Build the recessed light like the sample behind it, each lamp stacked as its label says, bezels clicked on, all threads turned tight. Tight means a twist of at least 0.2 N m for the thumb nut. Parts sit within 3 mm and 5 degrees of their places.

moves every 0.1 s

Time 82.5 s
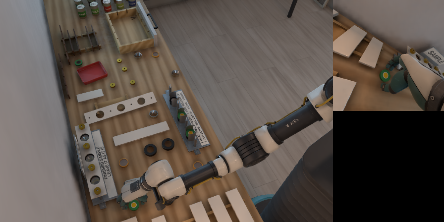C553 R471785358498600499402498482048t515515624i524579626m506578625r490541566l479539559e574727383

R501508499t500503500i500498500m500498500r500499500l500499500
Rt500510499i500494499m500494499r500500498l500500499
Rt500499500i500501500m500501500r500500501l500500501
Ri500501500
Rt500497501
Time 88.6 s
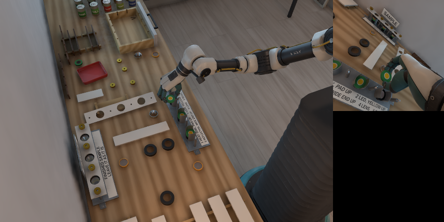C553 R507760469498600499407498463032t513521624i524568625m507569625r490543556l478541551e606730489

B482480483
B487485487
B492490492
Rt504521495
hold
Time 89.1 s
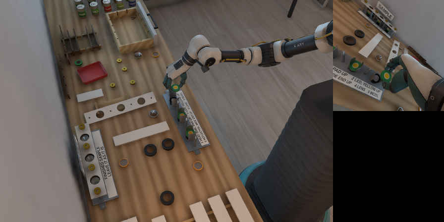C553 R512760482497600499406497466032t514521624i524568625m506568625r490543556l478541551e612730500

hold
hold
hold
hold
hold
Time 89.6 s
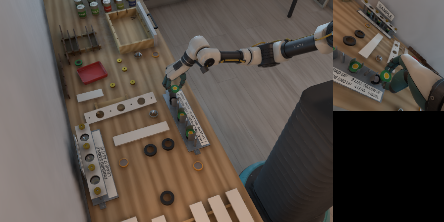C553 R511760481498600499406498466032t515521624i524568625m506568625r490543556l478541551e612730500

hold
hold
R500505498
R500512497500499500500
R500516497
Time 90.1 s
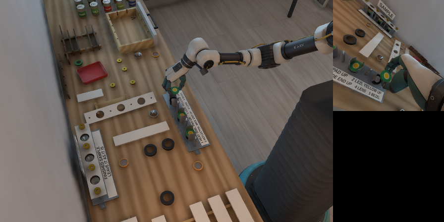C553 R511763481498600499406498465032t515521624i524568625m506568625r490543556l478541551e612731499

R501513498
R502508499
hold
R501498500
hold
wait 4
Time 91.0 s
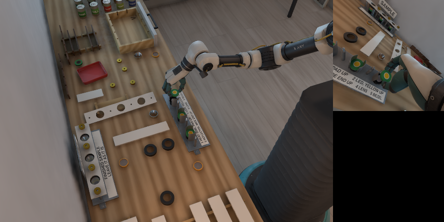C553 R511767481498600499406498465032t515521624i524568625m506568625r490543556l478541551e613732498

hold
R500498499
R499498499
R499502498
R500506499
R501508499
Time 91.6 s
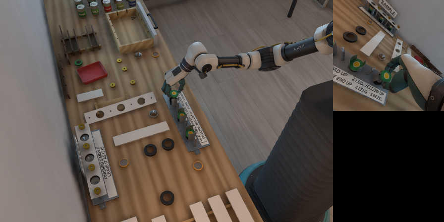C553 R510768480498600499406498465032t515521624i524568625m506568625r490543556l478541551e612732497

R502508500
R502511499
R501514499
R501514499
R501513499
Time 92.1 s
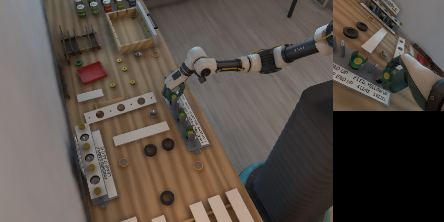C553 R510775480498600499406498465032t515521624i524568625m506568625r490543556l478541551e613734495

R501511499
R501509499
R501504499
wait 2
Rt501511499i499494499m500496499
Rt500499500i500499500m500499500
Rt500498500i500502500m500502500
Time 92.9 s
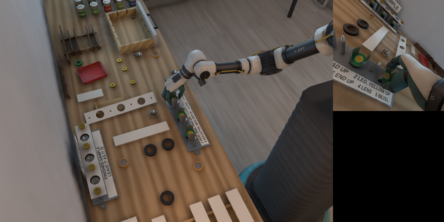C553 R510779480498600499406498465034t515519625i524568626m506568626r490543556l478541551e613734494

Rt500496500i500504500m500504500
Rt500491500i500513500m500513500r500499502l500499501
Rt500489500i500514500m500515500r500496503l501497503
Rt501494500i500510500m500511500r500498506l501498505
Rt501499500m500504500r500499504
